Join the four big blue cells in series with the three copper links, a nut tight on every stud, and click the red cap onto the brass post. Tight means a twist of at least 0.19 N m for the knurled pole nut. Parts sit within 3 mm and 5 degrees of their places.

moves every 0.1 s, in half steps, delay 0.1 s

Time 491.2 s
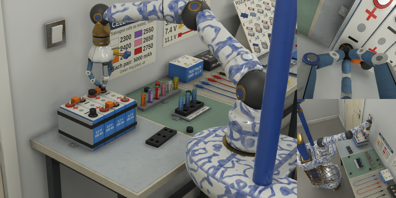C525 R460677656500600500440500420010t500488644i512506644m488507644e538607634

Rt500512493i481490487m518490488
Rt500513492i480489486m519489486
Rt500514492i479489485m520489486
R502504501500502500500i478489484m521488485
R502504501500536500500t500515491i477488484m522488484
R502504501500578500500t500516490i476488482m522487483
R502504501500600500500t500517490i475487482m523487482
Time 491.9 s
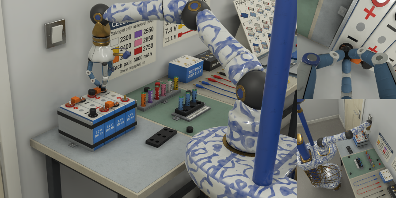C525 R460677656500600500432500427010t500488644i512506644m488507644e538606634

R502504501500604500500t500517489i474487480m524486481e494490491
R503504499500592500500
R503504499500576500500t500519488i473486479m526485479
R501504498498566499500i472485478
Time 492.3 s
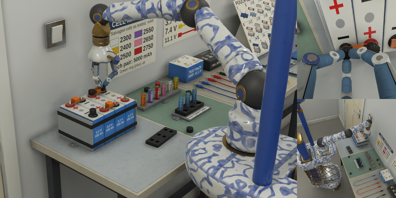C525 R460677656500600501400500495010t500488643i513506644m489507644e537603631

R501504498498564499500t500520487i471485477m527484478
R501504498500550500500
R500500500500500500500
hold
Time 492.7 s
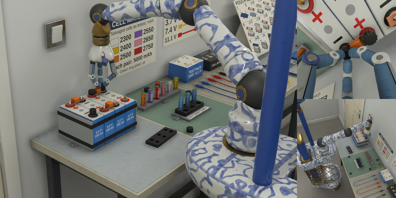C525 R460677656500600500405500531011t500488644i514505645m490509644e536602630

R500500500
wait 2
Rm527483477
Rt500517490i474488481m523485481
Rt500505496i487495492m510492492
Rt500492502i503504501m495501501
Rt500488503i508507502m491504502
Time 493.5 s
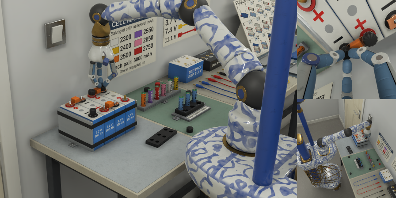C525 R460677656500600500403500524011t500487643i513505644m489508644e536602630

Rt500487504i510509503m489505503
Ri508506502m493504502
Rt500498501
Rt500501500i505504502
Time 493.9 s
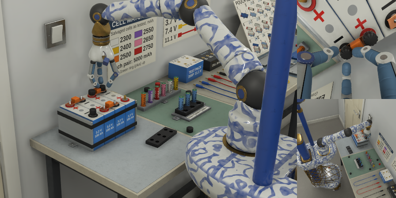C525 R460677656500600500403500524032t500475647i519511646m479512647e536602630

Ri505503502
Ri505503502
Ri505503502
hold
Ri505503502
R507492500t500497500i508505502m497502500
R521476501i509505502
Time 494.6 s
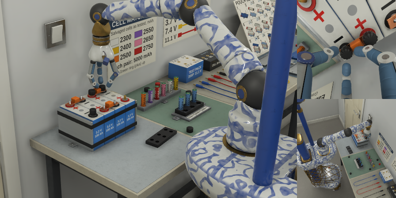C525 R461676656500600500403500524035t500475647i523514647m478513647e537601630

R548472507506496506500i503502500m498501500
R582480512513492513500i498499499
R607492511520490517500i496498499e627420491
R617502511523486520500i497498499
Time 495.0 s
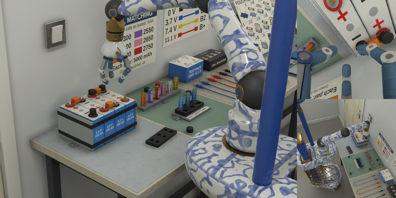C525 R476672659491599509402490519040t500473647i526515647m476514647e556587629

R621510511526484519500
R621516511531482515500
R621518508531482508500
R619518510526482500500
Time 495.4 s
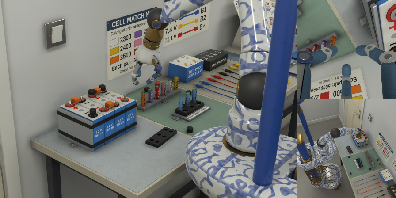C525 R499675662479594527403476505039t500473647i524514646m476514647e574575620

R618518512519482493500
R617518513511482486500e545482463
R618516516506482480500e549494479
R617516518501484477500e551500487
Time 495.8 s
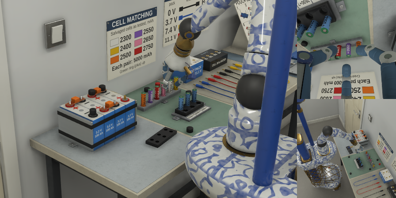C525 R525678665480591536402483489039t500473647i524514646m476514647e585567607

R618516516495484475500e560510498
R615514517487482475500e573524511
R617514521480482475500e582536520
R617518521474482478500
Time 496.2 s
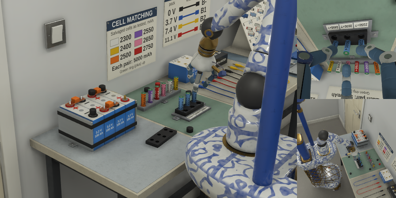C525 R554682669493596526403500474039t500473647i524514646m476514647e603571607

R615522517472484484500
R612528517471484489500
R602536515477486492500
R586544514482490495500
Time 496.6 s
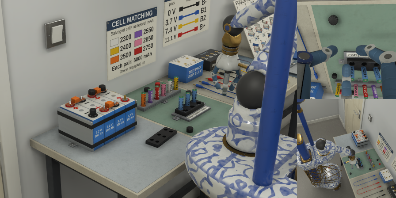C525 R575687671498600508407501463039t500473647i524514646m476514647e616580611

R563548509488494497500
R539550506494496498500
R518544502e514528519
R504534500
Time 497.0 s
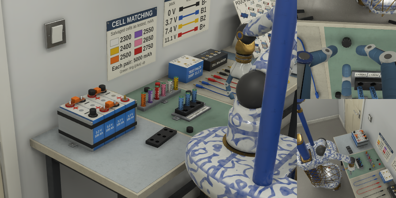C525 R588699673499600499409499459039t500473647i524514646m476514647e625590616

R500522500
hold
hold
hold
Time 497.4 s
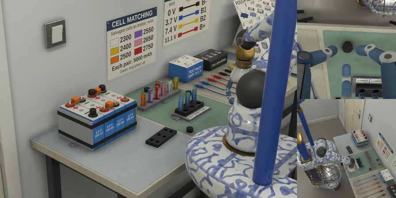C525 R588701673500600500409500459039t500473647i524514646m476514647e625592617

hold
R500518500t500502500i498499500m502499500
R499536497t500504499i496498499m505497499
R499540497t500501500i499499500m501499500
R499532497
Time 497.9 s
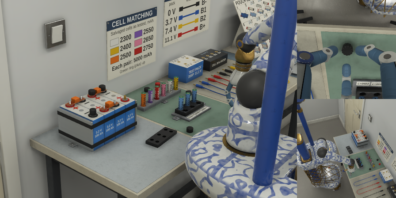C525 R588705672500600500409500459035t500475647i523513646m478513647e625593619

R499518497
R498506499
hold
Rt500503500i498499500m502499500
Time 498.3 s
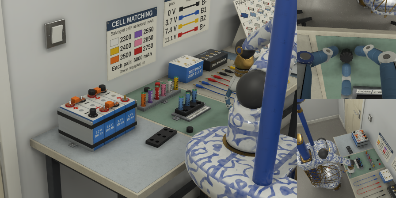C525 R588710672500600500409500459035t500475647i522513646m478512647e625595621

Rt500509500i493496500m507496500
Rt500512500i490494500m510494500
Rt500506500i491495500m509495500
Ri499500500m501499500
Rt500506497i494497496m507496496
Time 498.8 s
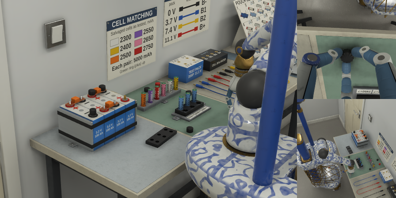C525 R588710672500600500409500459020t500483648i516509648m484509648e625595621

Rt500511494i488493492m513493492
Rt500514492i483490490m517491489
Rt500513493i484491491m516491490
hold
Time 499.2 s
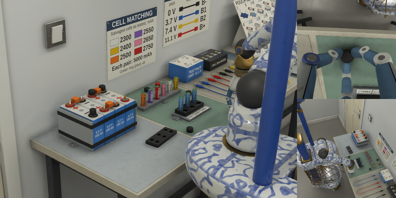C525 R588710672500600500409500459018t500484646i516509646m485509646e625595621

Rt500512494
Rm515490491
hold
R500496500
R500476500
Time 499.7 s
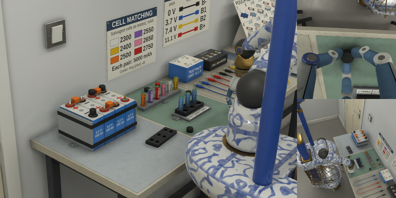C525 R588709672500600500409500459018t500484646i516509646m485509646e625595621

R500452500500498500500
R498426499e500466467
R495408497503496499500e497458456
R483396494508488498500e488446445
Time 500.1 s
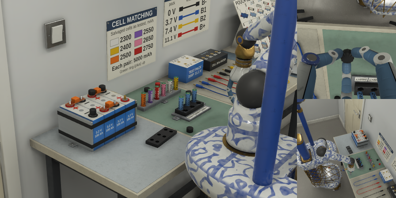C525 R587695672500600501409500458018t500484646i516509646m485509646e624588614

R467390488513482499500e478438438
R445398482520478499500e469436433
R426412474526474500500
R409434468529472502500
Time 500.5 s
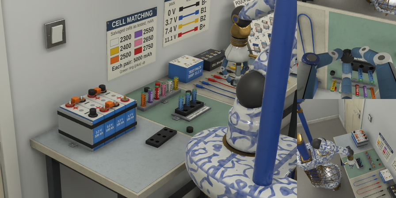C525 R578675669500599513416508446018t500484646i516509646m485509646e620577603

R397454465531470503500
R389474465530468505500
R385490464526466507500
R385498464523464508500
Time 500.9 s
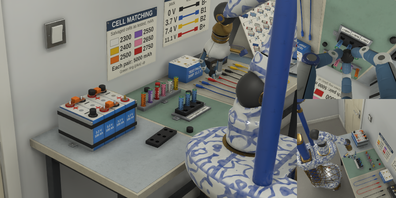C525 R553667662491593536431521430018t500484646i516509646m485509646e605565589

R384500462519464507500
R384500462512462508500
R383500463506462506500
R384500466503462502500
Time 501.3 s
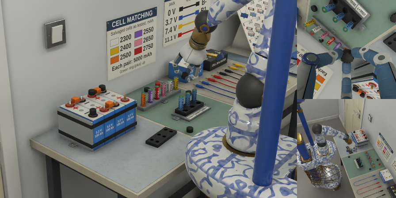C525 R531666655479588542449526418018t500484646i516509646m485509646e596561588

R384498466502462501500
R384498466501462498500
R386498467498462496500
R383498468494464491500e465542599
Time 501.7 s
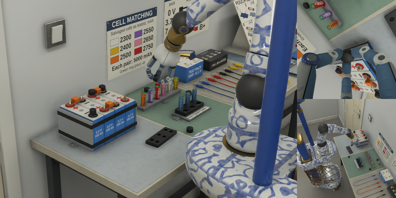C525 R503666647469589534477528407018t500484646i516509646m485509646e585564601

R385500469490466486500
R385500469487466482500
R384498466487466480500
R382498465486468477500
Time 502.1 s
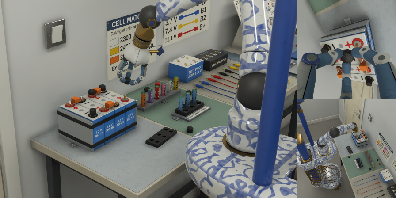C525 R478666639474595518505520402018t500484646i516509646m485509646e570577622

R384500466487472475500t500512495i483492491
R386502467487474475500
R387504468489476476500e358584499
R398508470491480480500
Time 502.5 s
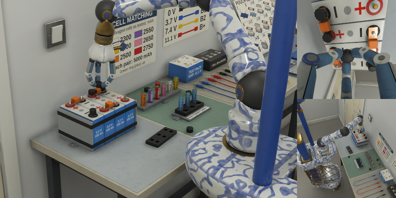C525 R457667633489599506526508404018t500484646i516509646m485508646e548589628

R410512473493486486500
R429514478496490491500
R446520484499494494500
R465522492
